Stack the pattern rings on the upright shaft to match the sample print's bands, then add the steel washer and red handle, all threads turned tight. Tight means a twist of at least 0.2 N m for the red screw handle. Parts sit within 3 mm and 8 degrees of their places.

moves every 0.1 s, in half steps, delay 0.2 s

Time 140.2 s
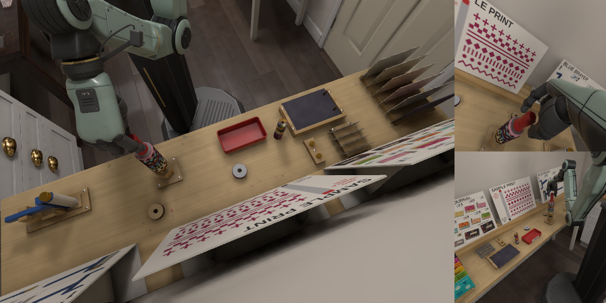C569 R441615303500600500509500400004t501538649i539571651m508553585r487549576e454620389

Rt508504500i496494498
Rt509503499i495495497
Rt510503499i495496497
Rt511503498i493496497
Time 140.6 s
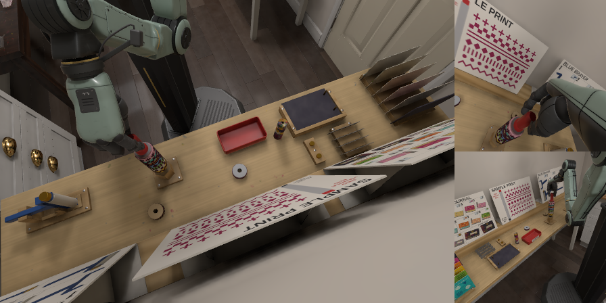C569 R441615303500600500509500400000t504541649i535568651m508553585r487549576e454620389

Rt511504499i493496498
Rt511505498i492495498
Rt511507498i494493498
Ri496493498
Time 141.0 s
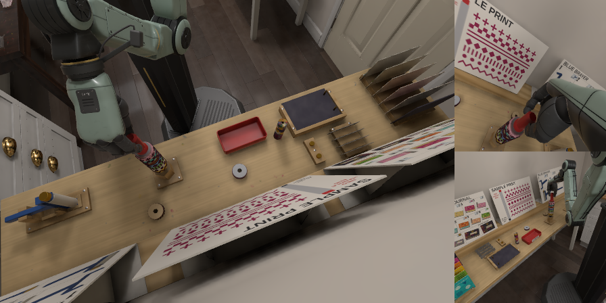C569 R441616303500600500509500400008t512536649i528573650m508553585r487549576e454620389

Rt504499500i497501500
Rt502496500i498504500
Rt501495500i499505500
Rt497497500i504503500
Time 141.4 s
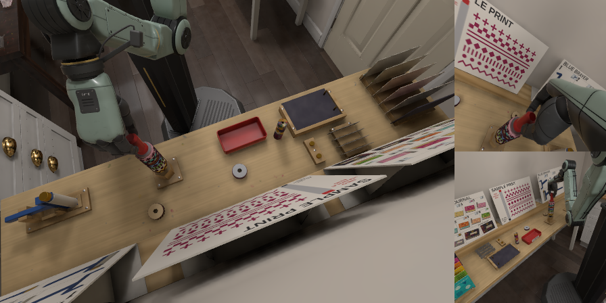C569 R440616303500600500509500400011t518534649i522575651m508553585r487549576e454620389

Rt490501500i510499500
R500502500t484506500i515494500
Rt484509500i514491500
Rt492509499i508492499
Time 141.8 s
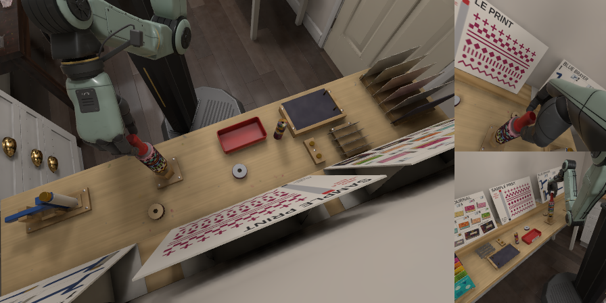C569 R441615303500600500509500400017t515530649i525579651m508553585r487549576e454620389

Rt501510499i500491498
Rt507510499i495491498
Rt508508499i494491498
Rt507504500i495495499
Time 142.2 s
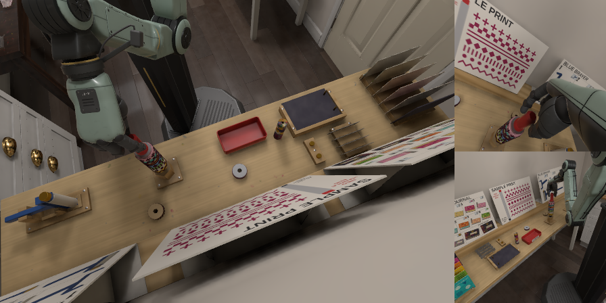C569 R441616303500600500509500400001t502540648i538569650m508553585r487549576e454620389

Rt508503500
Rt509502500i495496498
Rt510503499i494497498
Rt511503499i493496498
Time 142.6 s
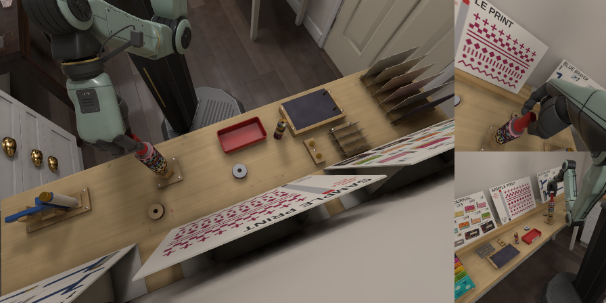C569 R441616303500600500509500400001t505541649i534568651m508553585r487549576e454620389

Rt512505498i493495497
Rt512506498i493494497
Rt511508498i494493498
hold
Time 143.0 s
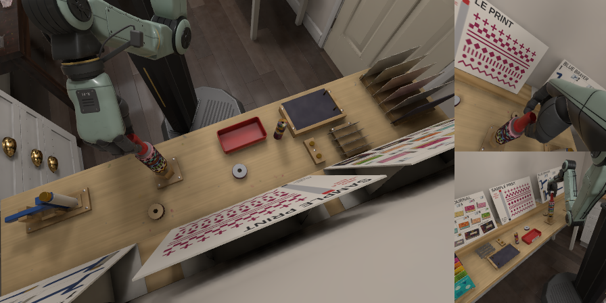C569 R441616303500600500509500400008t511536649i528573651m508553585r487549576e454620389

Rt503498500i498502500
Rt501495500i500505500
Rt499496499i502504499
Rt492498500i507502500
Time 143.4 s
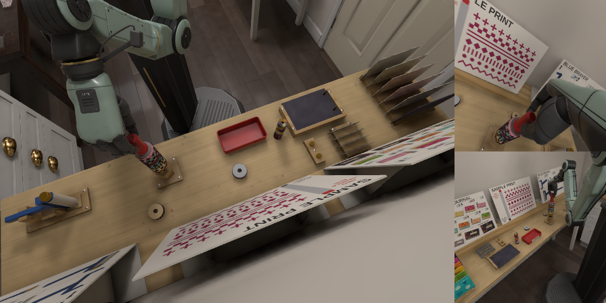C569 R440616303500600500509500400011t519534649i521575651m508553585r487549576e454620389

Rt486504500i513497500
Rt483508500i515492500
Rt489510500i511491500
Rt497509500i503491499
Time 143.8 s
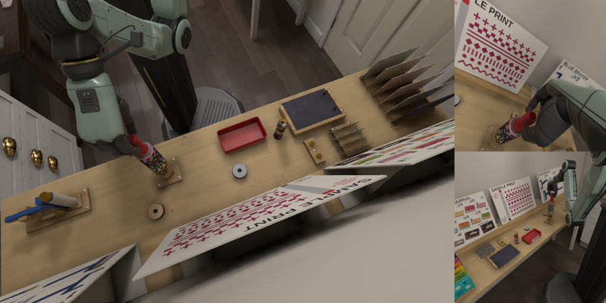C569 R440616303500600500509500400016t512530649i528579651m508553585r487549576e454620389

Rt505510499i497491498
Rt508509499i494490498
Rt508505500i495494499
Rt508503500i495495498
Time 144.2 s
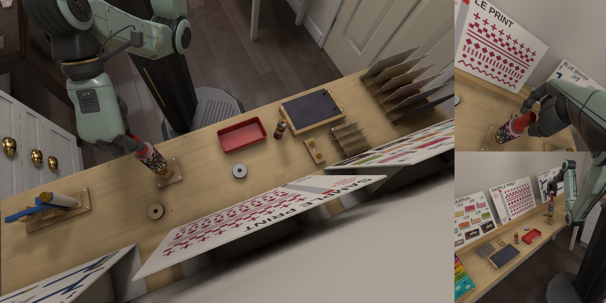C569 R441616303500600500509500400000t503541649i537568650m508553585r487549576e454620389

Rt509503500i495496498
Rt510503499i494496497
Rt511504498i493496497
Rt511504498i493496497
